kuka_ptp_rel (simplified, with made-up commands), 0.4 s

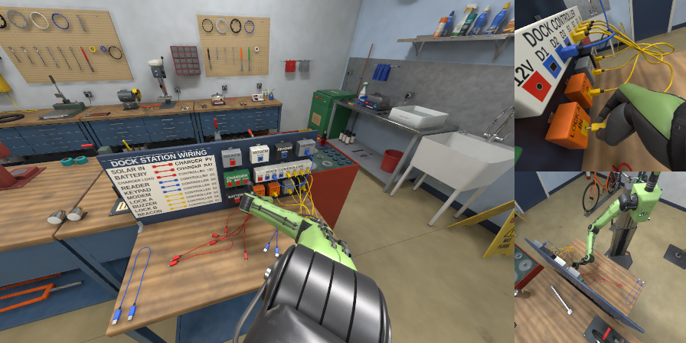R joints 0 48 78 -79 165, 406 -656 95, 57 -50 -65, -79 -57 -24, 0, tips 8 36 123, 17 57 125, 6 45 63, -10 43 56. Torso joints 858. Base. Head -60 36. Camera 96 -78 750, 41 -70 -58, -86 -50 0

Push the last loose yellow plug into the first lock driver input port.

PTP_REL {A1 -1.28, A2 0.05, A3 1.57, A4 -0.78, A5 0.86}
SET_thumb({thumb_x 0.6, thumb_y -1.2, thumb_z 0.7})
SET_index({index_x -0.4, index_y 1.1, index_z 1.0})
SET_base({forward -0.3, left 0.0, turn_left -0.05})
